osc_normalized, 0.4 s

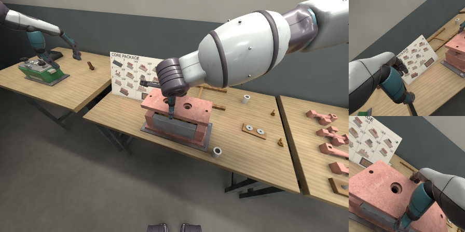R 611 -12 207, 0 0 -100, 95 -32 0, 119, tips 24 -18 149, 30 138 148, 6 137 151. L 708 461 381, -1 -1 -100, -87 49 0, 69, tips 21 -13 153, 29 -103 155, 6 -103 155. Base. Head 0 51. Camera 210 0 616, 63 0 -78, 0 -100 0

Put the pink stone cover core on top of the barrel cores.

[-0.001, 0.001, -0.066, 0.000, 0.000, 0.000, -1.00, 0.000, 0.000, 0.000, 0.000, 0.000, 0.000, 0.000, 0.000, 0.000, 0.002, 0.000, 0.001, 0.000, 0.000, 0.000, -0.16, 0.000, 0.000, 0.000, 0.000, 0.000, 0.000, 0.000, 0.000, 0.000, 0.000, 0.000, 0.000, 0.000, 0.000]
